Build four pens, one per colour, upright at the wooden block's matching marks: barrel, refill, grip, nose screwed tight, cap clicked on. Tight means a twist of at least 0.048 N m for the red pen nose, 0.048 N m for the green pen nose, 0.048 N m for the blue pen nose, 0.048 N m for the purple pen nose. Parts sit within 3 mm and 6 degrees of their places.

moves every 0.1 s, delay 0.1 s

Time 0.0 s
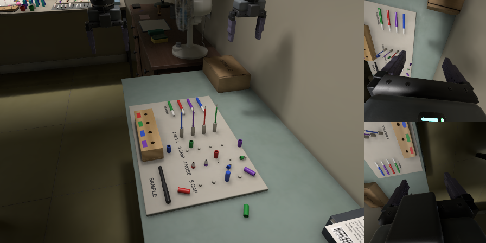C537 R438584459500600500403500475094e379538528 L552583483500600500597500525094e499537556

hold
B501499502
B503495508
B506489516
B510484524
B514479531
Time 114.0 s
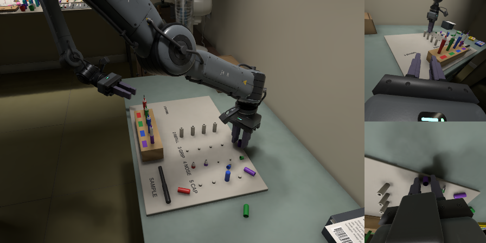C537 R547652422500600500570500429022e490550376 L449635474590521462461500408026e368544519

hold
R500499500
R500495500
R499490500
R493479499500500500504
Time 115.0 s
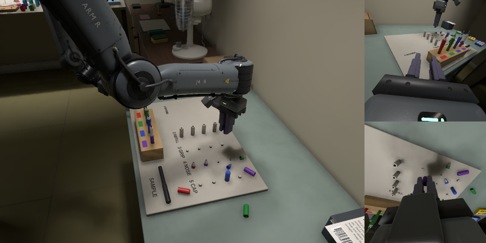C537 R530635420500600500570500429013e473561366 L449635474590521461461500408026e368544519

R443477493
R443477492
R443476492e429500514
R442475493e431495506
R443475494e437490501
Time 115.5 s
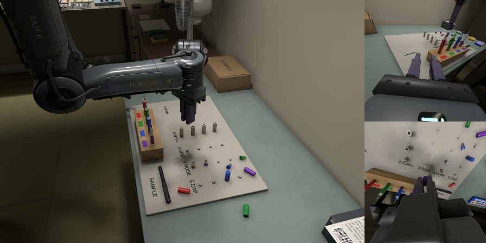C537 R499622415500600500570500429013e435567370 L449635474590521461461500408026e368544519

R446477494e446489490
R452486495e460490480
R461497496
R478507498
R493513500
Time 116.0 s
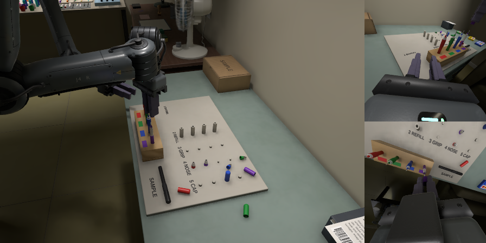C537 R474614412500600500570500429013e410562363 L449635474590521461461500408026e368544519

R500510501
R500505501
hold
hold
hold
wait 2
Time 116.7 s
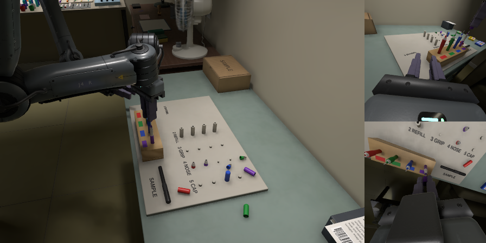C537 R473618412500600500570500429013e412563358 L449635474590521462461500408026e368544519

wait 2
R500503499
R501507499
R501510499
R500510500
R500508500
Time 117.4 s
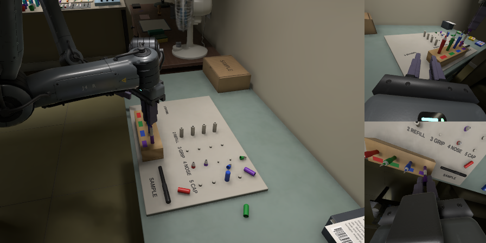C537 R473621412500600500570500429013e415564355 L449635474590521462461500408026e368544519

R500506499
R500505500
R500505500
R500504500
R500504500
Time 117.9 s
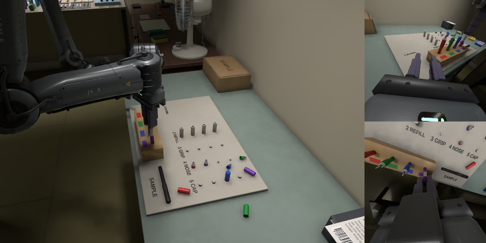C537 R473625412500600500570500429013e419565351 L449635474590521462461500408026e368544519

R500504500
R500503500
hold
hold
hold
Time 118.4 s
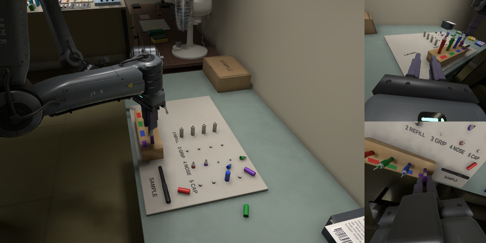C537 R473626412500600500570500429013e421565349 L449635474590521462461500408026e368544519

R500503500
R500507500
R501510500
R501511500
R500509500
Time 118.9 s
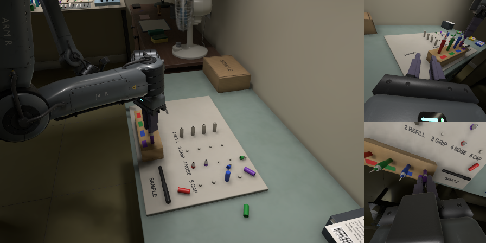C537 R473629412500600500570500429013e424565346 L449635474590521462461500408026e368544519

R499507500
R499505500
R500502500
hold
hold
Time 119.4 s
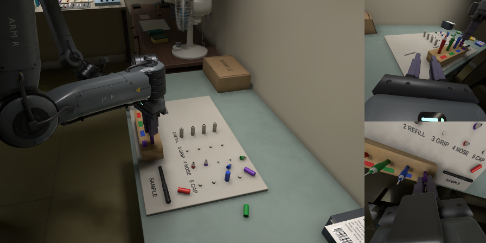C537 R473632412500600500570500429013e429565343 L449635474590521462461500408026e368544519

hold
R500500500500500500512
hold
hold
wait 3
R500499500500499500500
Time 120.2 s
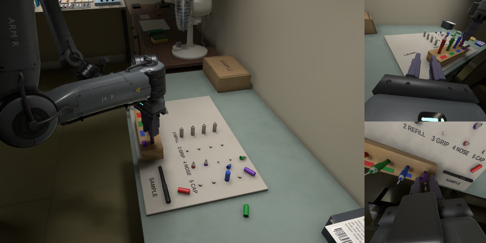C537 R473632412500600500570500429025e429565343 L449635474590521462461500408026e368544519

R500495500500496500500 L502501495
R500490500500492500500 L505502489
R500479501500483500500 L509504477
R503470500500475500500 L513506467
R516473492500474500500e469495543 L514507465
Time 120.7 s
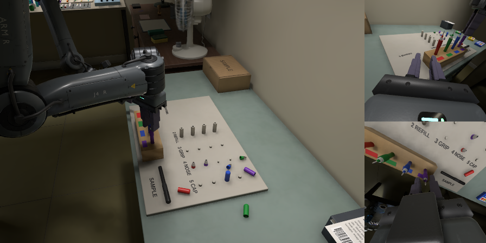C537 R473625412500600500583500444025e422565349 L452636467590520462461500408026e369546516

R532482484499477500504e488497535 L513506468500501500500e512514486
R545499478499481500500e512503526 L510504477
R550514478500483499500e532508511 L506501490
R549526478500484499500e545510489 L501500497
R544534480500485499500
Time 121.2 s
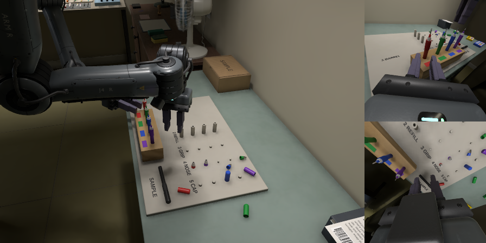C537 R494624403500600500598500480029e420565367 L457638455590520461460500408026e374552509

R532541487500488499500
R519546491500490500500
R508540493500494500500
R501527497
R498515501501499500500
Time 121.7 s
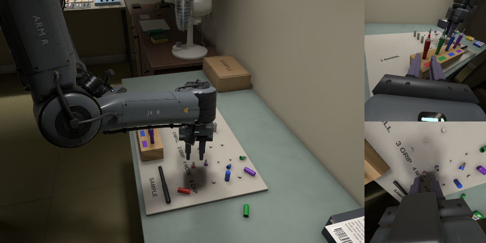C537 R507645396500600499600500499029e449566343 L457638454590520461460500408026e374552509

R499507501
hold
hold
hold
hold
hold
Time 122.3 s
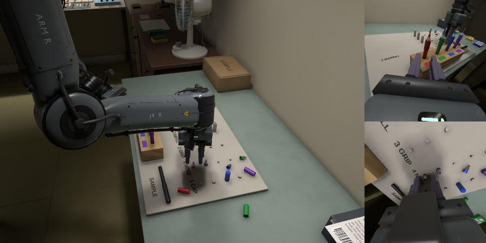C537 R507648397500600500600500499029e451565340 L457638455590520461460500408026e374552509

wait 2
R500503500
R500507500
R500512499
R499515499
R499512500
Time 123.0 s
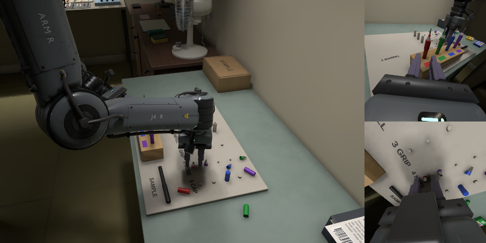C537 R507652396500600500600500499029e453564340 L457638455590520461460500408026e374552509

R500507501500500500479
hold
hold
hold
hold
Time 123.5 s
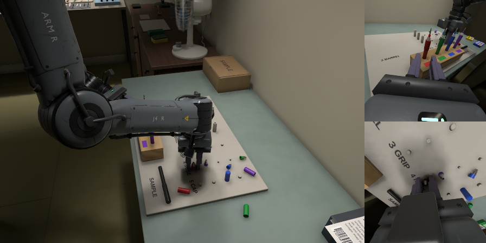C537 R507655397500600500600500499014e454564339 L457638455590521461460500408026e374552509

hold
hold
R500496500
R500489500500499500504
R497479504500492500500
R493471509500484500500
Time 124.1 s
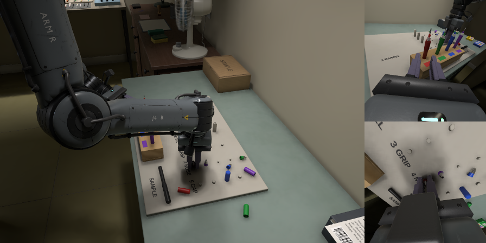C537 R506652397500600500600500500012e453564339 L457638455590520461460500408026e374552509

R485471520500474500500
R477475530500465500500
R472479536500462500500e494505525
R471480539500462501500e481507536
R470480540500463501500e471507542
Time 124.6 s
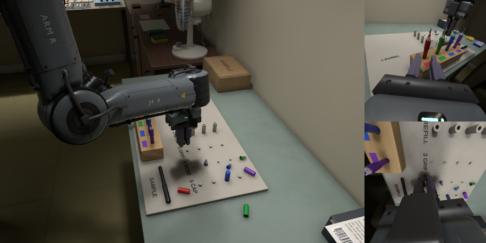C537 R497638409501600500586499551012e450566346 L457638455590520461460500408026e374552509

R470479539500464500500e468504542
R470478538500465500500e469501538
R471478538500465500500e472498533
R470477539500464500500e477496528
R471476538500464500500e483496523
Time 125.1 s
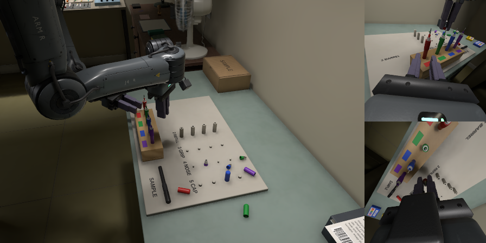C537 R480626430500600500533500594012e433567367 L457638455590520461460500408026e374552509

R472477536500463500500e489496517
R474481534500463500500e495498512
R479491528500466500500e504500507
R485502520501471500500
R492510510501483500500
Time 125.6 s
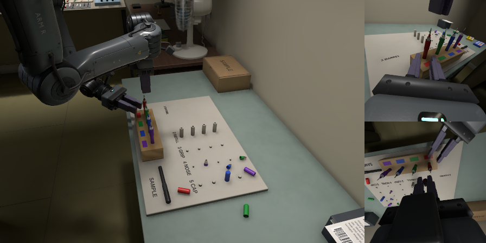C537 R465616449500600499465501594012e429566376 L457638455590521461460500408026e374552509

R497513502500494500500
R500510500
R500505500
hold
hold
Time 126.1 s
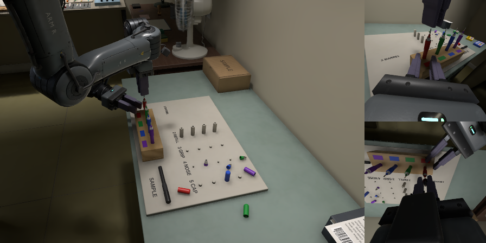C537 R463620452500600500451500587012e434566376 L457638455590520461460500408026e374552509

hold
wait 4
R501504500 L502501499
R501508499 L505501498
R501510499 L509501496
R501510500 L511501495
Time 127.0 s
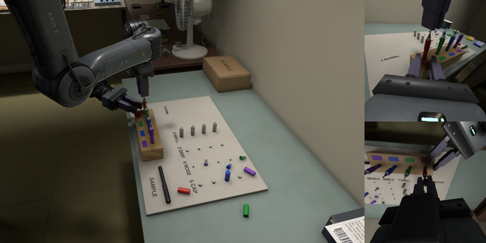C537 R463622452500600500451500587012e436567375 L458639454590521461460500408026e374553509

R501509500 L512501494e511505500
R500506500 L511501495e512505501
R500504500 L508501498e507503501
R499504500 L503501499
R499504500 L500500499
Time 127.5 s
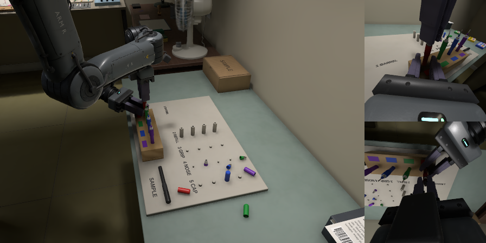C537 R463626452500600500451500587012e441567373 L464639452590520461460500408026e379555509

R500503500 L500500499
R501502500
hold
hold
L500500500500500500474
hold
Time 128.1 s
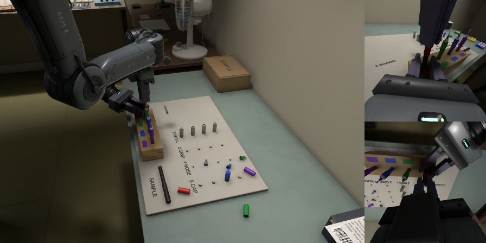C537 R463628452500600500451500587012e442567373 L464639452590520461460500408026e379555509

hold
hold
hold
hold
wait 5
R500500500500502500500
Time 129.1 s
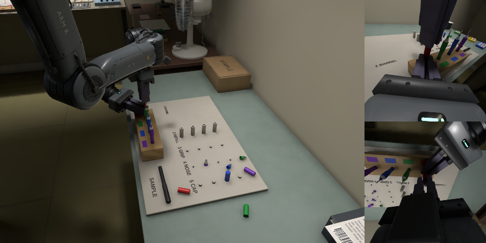C537 R463628452500600500451500587012e442567373 L464639452590520461460500408011e379555509

R500500500500516500500
R500500500500532500500
R500500500500545500500
R500500500500553500500
R500500500500557500500
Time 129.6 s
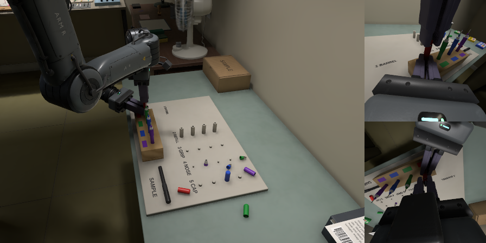C537 R463628452500600500504500600012e441567370 L464639452590520461460500408011e379555509

R500500500500558500500
R500500500500557500500
R500500500500557500500
R500500500500557499500
R500500500500557499500
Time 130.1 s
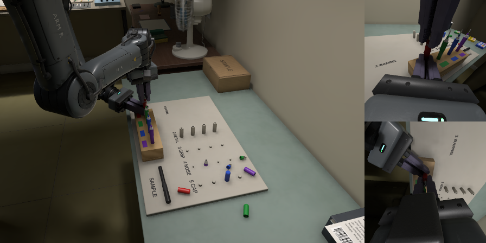C537 R463628452500600500591500541012e440568366 L464639452590520461460500408011e379555509

R501500500500558500500
R500500500500558500500
R500500500500558500500
R500501500500557500500
R500500500500557500500
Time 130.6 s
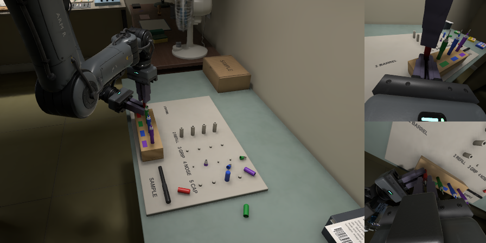C537 R463628452500600500577500436012e441568364 L464639452590520461460500408011e379555509

R501500500500557500500
R500500500500558500500
R500500500500558500500
R500500500500557500500
R500500500500557500500
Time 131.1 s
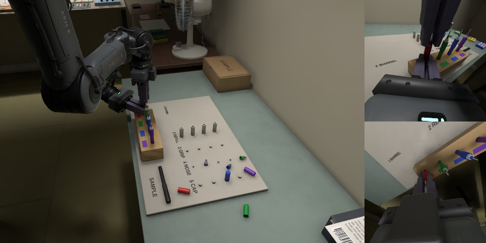C537 R463628452500600500477500403012e442568367 L464639452590520461460500408011e379555509

R500500500500558500500
R500500500500558500500
R500500500499557500500
R500500500499557500500e502499508
R500500500500557499500e500500501
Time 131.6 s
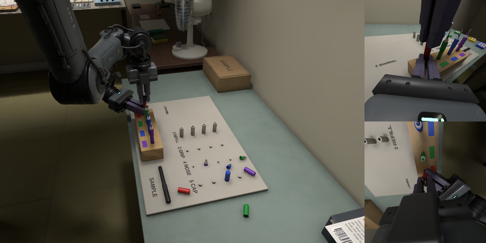C537 R463628452499600500403499478012e443567374 L464639452590520461460500408011e379555509

R500500499500557499500e500500499
R500500500500549500500e500500500
R501500500500539500500
R501500500500522500500
R500500500500507500500
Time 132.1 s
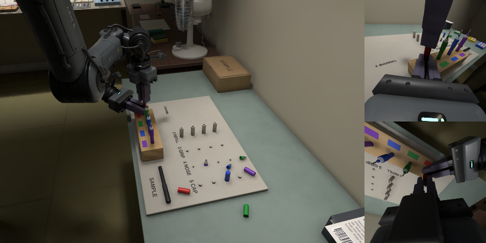C537 R463628452500600500422500562012e443567375 L464639452590520461460500408011e379555509

hold
R500500500
R501500500500500500510
R501500500500500500507
hold
R500500500
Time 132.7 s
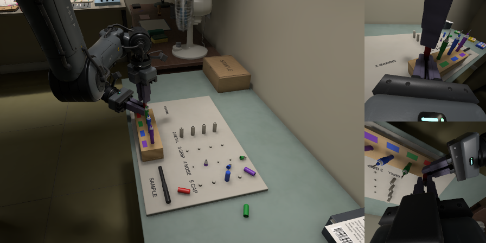C537 R463628452499600500423499564012e443566376 L464639452590521461460500408011e379555509

R500500500500497499500
R500500500500485499500
R500500500500470500500
R500500500500457500500
R500500500500450500500
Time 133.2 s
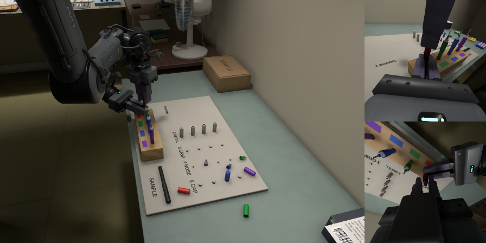C537 R463628452500600500410500544019e443567374 L464639452590520461460500408011e379555509

R500500500500447500500
R499500500500446500500
R499500499500446500500
R500500500500446501500
R500500500500446501500
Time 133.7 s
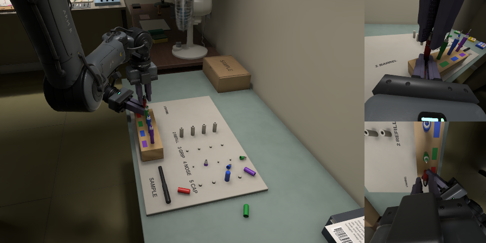C537 R463628452500600500415500447019e443568368 L464639452590520461460500408011e379555509

R500500500501446500500
R500500500501446500500
R500500500500446500500
R500500500500446500500
R500500500500446500500
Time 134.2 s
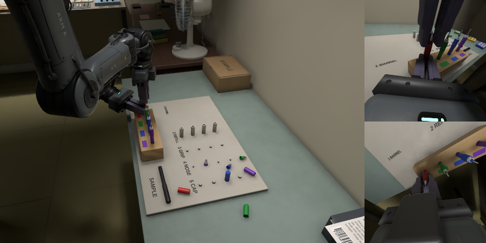C537 R463628452500600500504500400019e442568364 L464639452590520461460500408011e379555509

R500500500500446500500
R500500500500446500500
R500500500500446500500
R500500500500446500500
R499500500500446500500
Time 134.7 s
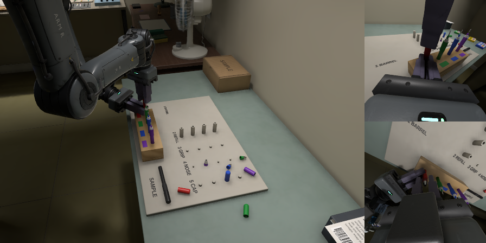C537 R463628452500600500589500453019e441568364 L464639452590520461460500408011e379555509

R499500501500446500500
R500500501499446500500
R501500500499448500500
R500500500500455500500
R500500500500464500488
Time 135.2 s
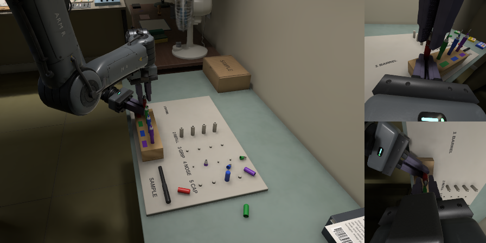C537 R463628452500600500585500552019e441568368 L464639452590520461460500408011e379555509

R500500500500479500500
hold
hold
hold
hold
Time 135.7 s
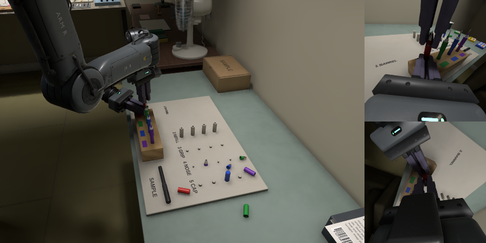C537 R463628452500600500562500578013e442567370 L464639452590520461460500408011e379555509

R500500500500503500500
R500500500500515500500
R500500500500529500504
R500500500500542500500
R500500500500550500500
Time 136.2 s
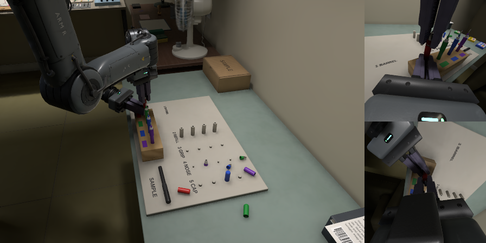C537 R463628452500600500579500562012e442567369 L464639452590520461460500408011e379555509

R500500500500553500500
R500500500500553500500
R500500500501553500500
R500500500501554500500
R500500500500554500500
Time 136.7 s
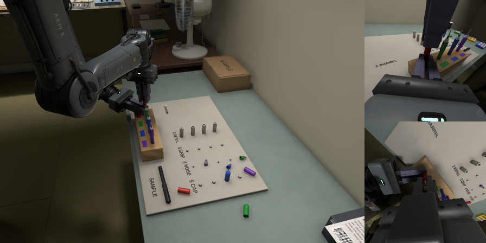C537 R463628452500600500594500467012e441568365 L464639452590520461460500408011e379555509

R500500500500553500500
R500500500500553500500
R500500500500553500500
R501500500500554500500
R501500500500554500500
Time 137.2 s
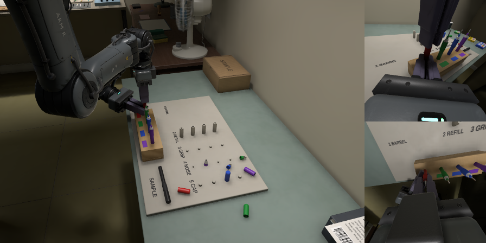C537 R463628452500600500519500402012e441568365 L464639452590520461460500408011e379555509

R500500500500553500500
R500500500500553499500
R500500500500554499500e503500503
R500500500500554500500
R501500500500554500500
